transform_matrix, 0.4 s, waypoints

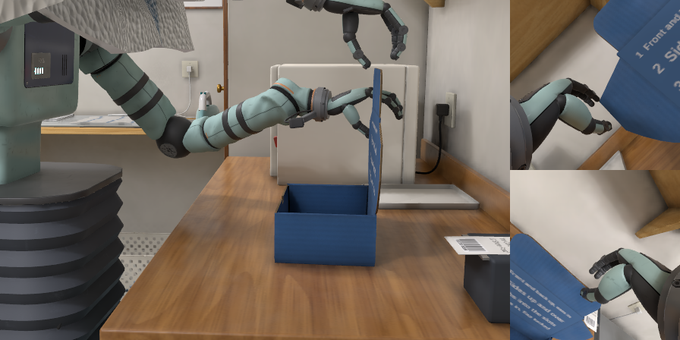R 613 -34 299, 31 0 -95, 95 -1 31, 29, tips 13 18 104, 18 60 105, 4 60 105. L 644 186 175, 76 -12 -64, -64 10 -77, 42, tips 13 -12 105, 18 -67 105, 3 -67 105. Base. Camera 546 -1027 298, -12 98 -17, 99 12 0
right matrix: 0.013 0.950 0.312 0.613 1.000 -0.012 -0.004 -0.034 0.000 0.312 -0.950 0.299; gripper: 0.029; thumb: 0.013 0.018 0.104; index: 0.018 0.060 0.105; middle: 0.004 0.060 0.105
left matrix: -0.156 -0.636 0.756 0.644 -0.988 0.098 -0.122 0.186 0.003 -0.766 -0.643 0.175; gripper: 0.042; thumb: 0.013 -0.012 0.105; index: 0.018 -0.067 0.105; middle: 0.003 -0.067 0.105
base: 0.000 0.000 0.000

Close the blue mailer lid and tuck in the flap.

right matrix: 0.014 0.908 0.419 0.612 1.000 -0.013 -0.004 -0.036 0.001 0.419 -0.908 0.275; middle: 0.004 0.061 0.105
left matrix: -0.157 -0.636 0.756 0.644 -0.988 0.099 -0.121 0.184 0.002 -0.766 -0.643 0.176; gripper: 0.043; thumb: 0.013 -0.011 0.105
